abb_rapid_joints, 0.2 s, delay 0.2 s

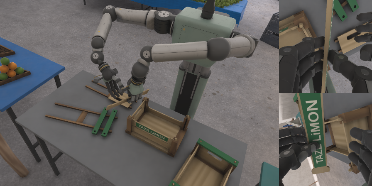R joints 80 85 -93 110 -32 35 -121, 506 -270 1055, 27 82 -51, -19 -47 -86, 78, tips 0 -49 145, 23 46 146, 0 46 146, -23 46 147. L joints 110 -12 -111 69 -58 34 -119, 509 -195 1055, -10 -23 -97, -45 -86 25, 0, tips 0 11 145, 23 -7 146, 0 -7 146, -23 -6 147. Torso joints 787. Base. Camera 1181 179 1827, -65 -32 -69, -49 87 6
T_ROB_R: MoveAbsJ [79.9,84.7,-93.0,110.4,-31.9,34.9,-121.4], vmax, fine, tool0;
T_ROB_R: g_MoveTo 77.7;
T_ROB_R: Set_thumb [0.0,-49.5,144.7];
T_ROB_R: Set_index [23.0,46.0,146.4];
T_ROB_R: Set_middle [0.0,45.9,146.4];
T_ROB_R: Set_ring [-23.0,46.1,146.8];
T_ROB_L: MoveAbsJ [110.0,-12.2,-111.1,68.6,-58.0,34.3,-118.6], vmax, fine, tool0;
T_ROB_L: g_MoveTo 0.0;
T_ROB_L: Set_thumb [0.0,10.6,144.6];
T_ROB_L: Set_index [23.0,-7.3,146.3];
T_ROB_L: Set_middle [0.0,-7.1,146.3];
T_ROB_L: Set_ring [-23.0,-6.5,147.1];
Set_torso [787.3];
Set_base [0.0,0.0,0.0];

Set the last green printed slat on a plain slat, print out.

T_ROB_R: MoveAbsJ [86.0,80.1,-96.6,104.5,-42.1,38.2,-126.6], vmax, fine, tool0;
T_ROB_R: g_MoveTo 99.4;
T_ROB_R: Set_thumb [0.0,-59.6,144.7];
T_ROB_R: Set_index [23.0,57.0,146.4];
T_ROB_R: Set_middle [0.0,56.9,146.4];
T_ROB_R: Set_ring [-23.0,57.9,146.8];
T_ROB_L: MoveAbsJ [114.5,-3.0,-112.0,93.5,-55.0,22.8,-127.5], vmax, fine, tool0;
T_ROB_L: Set_thumb [0.0,-16.2,128.8];
T_ROB_L: Set_index [23.0,6.2,140.1];
T_ROB_L: Set_middle [0.0,5.5,140.2];
T_ROB_L: Set_ring [-23.0,9.5,139.8];
Set_base [0.1,0.0,0.0];
